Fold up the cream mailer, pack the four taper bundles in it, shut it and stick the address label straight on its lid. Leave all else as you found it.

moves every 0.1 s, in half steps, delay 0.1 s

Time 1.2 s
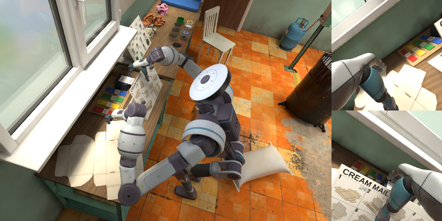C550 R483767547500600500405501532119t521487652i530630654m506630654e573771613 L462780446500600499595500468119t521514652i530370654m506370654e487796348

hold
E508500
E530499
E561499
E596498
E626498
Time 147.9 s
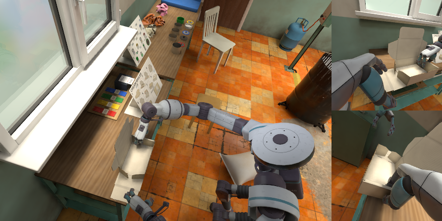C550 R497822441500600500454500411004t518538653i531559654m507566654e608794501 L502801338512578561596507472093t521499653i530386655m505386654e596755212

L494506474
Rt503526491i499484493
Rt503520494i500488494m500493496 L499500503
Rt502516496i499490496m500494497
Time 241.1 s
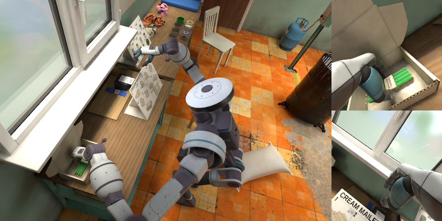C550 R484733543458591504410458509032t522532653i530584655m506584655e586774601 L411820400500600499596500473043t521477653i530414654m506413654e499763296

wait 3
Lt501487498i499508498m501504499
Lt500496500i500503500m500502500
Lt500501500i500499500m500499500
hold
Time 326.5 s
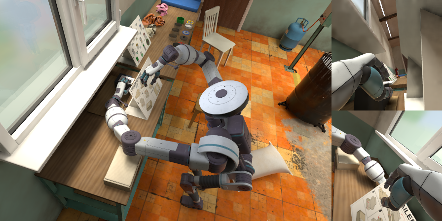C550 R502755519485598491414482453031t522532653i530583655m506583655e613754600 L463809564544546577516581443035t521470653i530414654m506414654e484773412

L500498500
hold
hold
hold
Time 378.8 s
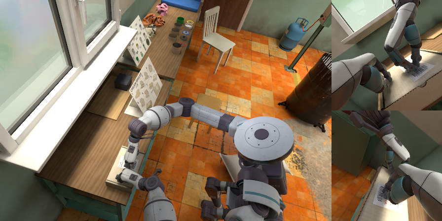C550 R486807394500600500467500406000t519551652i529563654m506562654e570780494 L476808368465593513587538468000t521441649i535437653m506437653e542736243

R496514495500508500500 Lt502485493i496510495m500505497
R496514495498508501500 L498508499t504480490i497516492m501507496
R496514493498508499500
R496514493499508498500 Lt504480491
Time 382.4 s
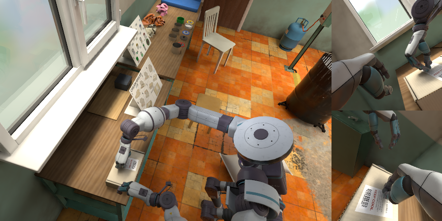C550 R474806391501600500462500408000t520552652i530563654m506563654e564778486 L482787344445582515579557478025t521464653i530419654m506420655e568741221

R502512499t502503499i499497499m500499500
R500510500t502502499i499498499m501500500
R500514500t502504499i499496499m500499500
Rt503506499
Rt503507498i500495498m500499499
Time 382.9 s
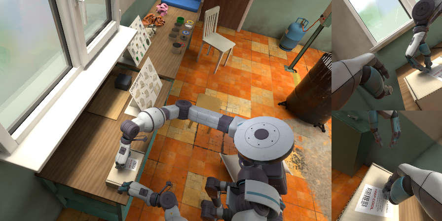C550 R474807391500600500462500408000t519551652i530563654m506563654e564778486 L483787344445582515579557478025t521464653i530419654m506420655e568741221

R501504502t503508498
R501494502i500494498m500498499e500490506
R504486515t503509497
R508482533i499493497
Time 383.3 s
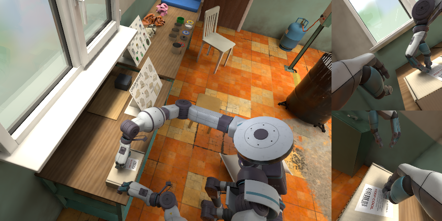C550 R474805392500600501462501408000t520552652i530563655m506563654e564777488 L482787344445582515579557478025t521464653i530419654m506420655e568741221

R514490556i499493497
R516502568
R513512550
R504516522
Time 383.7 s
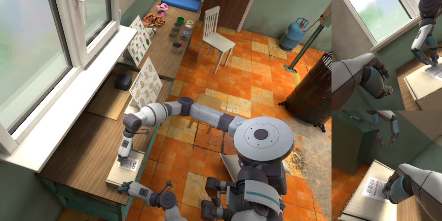C550 R477805403500600500462500408000t520552652i530563654m505563654e569778495 L483787345445582515579557478025t521464653i530419654m506420655e568741221

R500516500
R499514498t502503499i500497499m501500500
R500510500t502500500i500499500
R500514500i500501500m500501500
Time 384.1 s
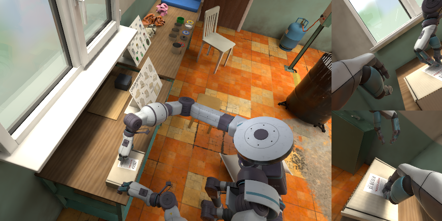C550 R476807403500600500462500408000t519551652i530563654m506563654e570779495 L483787344445582515579557478025t521464653i530419654m506420655e568741221

hold
R500512500t502501499
R500504500t502504498i500498499m500499499
R502492499t502505498e501490504
R516486497t501500500i500500501m500500501e505488511
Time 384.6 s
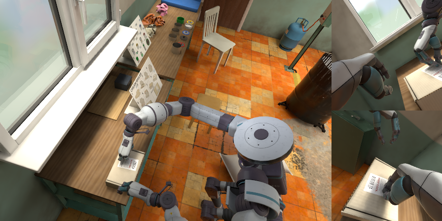C550 R476807403500600500462500408000t520551652i530563654m506563653e570779495 L483787344445582515579557478025t521464653i530419654m506420655e568741221

R533482492m500500501
R555494488
R566502485i500499499
R549514490t501501500
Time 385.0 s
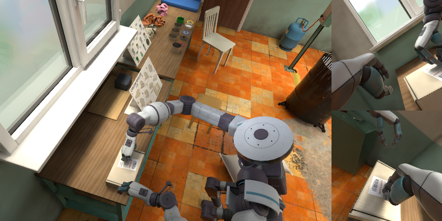C550 R484804402500600501462500408000t520550652i530564655m506563654e574779499 L483787344445582515579557478025t521464653i530419654m506420655e568741221

R522516496
R502516499
R498514501
R498512501
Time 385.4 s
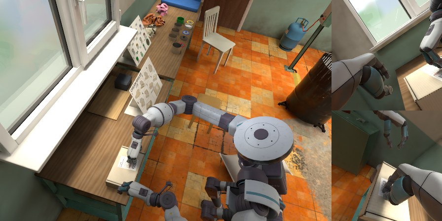C550 R489807401500600500462500408000t520550652i530564654m506563654e575781500 L483787344445582515579557478025t521464653i530419654m506420655e568741221

hold
R498514501
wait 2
R501500502t502505499i500498500m500500499
R504488499500498500500t502504499i500499500m500501500
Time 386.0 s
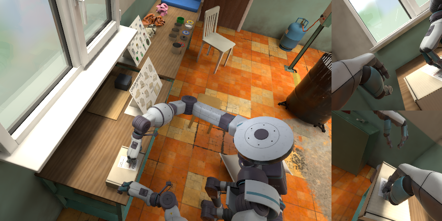C550 R489807401500600500462500408000t520549652i530563654m506562654e575781500 L483787344445582515579557478025t521464653i530419654m506420655e568741221

R524470483500492500500e497482503
R548460463500486500500t501501500i500499500e494478502
R566470447500482500500i500499499
R572498441500482500500
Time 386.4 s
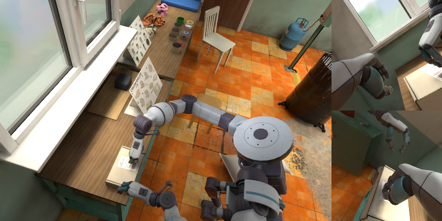C550 R496801396500600500468500405000t520550652i531564655m506563654e574778501 L483787344445582515579557478025t521464653i530419654m506420655e568741221

R565526445500486500500
R552546456499490498500
R530564473
R507572488e512534497
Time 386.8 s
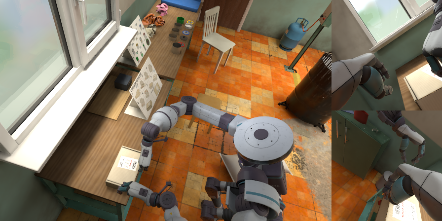C550 R508807386500600500477500403000t520550652i531564654m506563654e575784499 L483787344445582515579557478025t521464653i530419654m506420655e568741221

R486562502
R473540508
R467518510
R471506508
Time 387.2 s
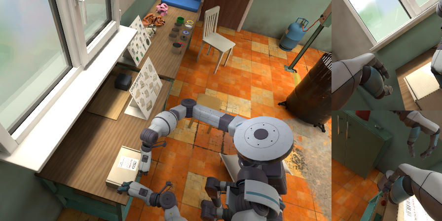C550 R505818386500600500477500403000t520550652i531565654m506563654e576788498 L483787344445582515579557478025t521464653i530419654m506420655e568741221

R473500508i499498500
R473500508
R471500508
R474500510
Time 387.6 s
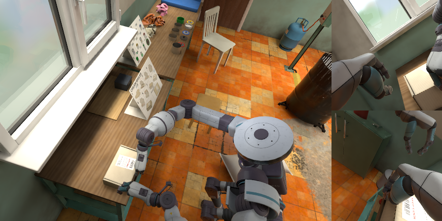C550 R499818388500600500477500403000t520550652i530564655m506563654e574788496 L483787344445582515579557478025t521464653i530419654m506420655e568741221

R483500507t502502500i500497499
R494500502
hold
Rt501502499i500498499
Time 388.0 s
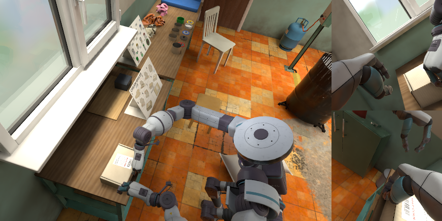C550 R497818389500600500477500403000t520550653i530564655m506563654e574787495 L483787344445582515579557478025t521464653i530419654m506420655e568741221

R502498499t501501499i500499499
R517488495t501496500i500505500m500506501
R534474494t501486501i500512501m500517502
R539452512500508500500t501480502i500520501m500521501e515474531
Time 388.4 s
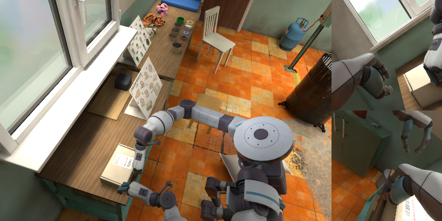C550 R500816388500600500477500403004t521545653i530569655m506570655e574787497 L483787344445582515579557478025t521464653i530419654m506420655e568741221

R535434536500516500500t500484501i500517500m500517500
R530426554500520500500i500511499
R529428564498524501500t500497499
R527438578496530501500
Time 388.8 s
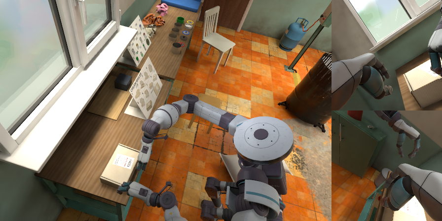C550 R506802397499600500464500407036t521530654i530586654m506587655e581780507 L483787344445582515579557478025t521464653i530419654m506420655e568741221

R526446590494534502500
R524450597493536504500e583474571
R522450598493538504500e587470568
R524452597495538504500
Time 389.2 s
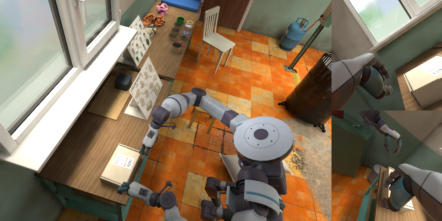C550 R511791416496600496442494419037t521529653i530587654m506587655e597775521 L483787344445582515579557478025t521464653i530419654m506420655e568741221

R522454589495536504500
R513472559496522501500
R505490524498508501500
R500502500
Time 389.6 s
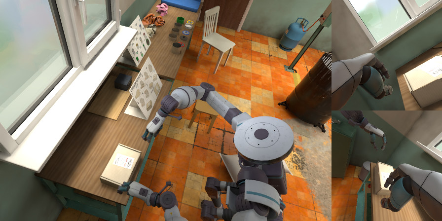C550 R514785429493600493429491430037t521529653i530587654m506587655e608772529 L483787344445582515579557478025t521464653i530419654m506420655e568741221

hold
hold
hold
hold
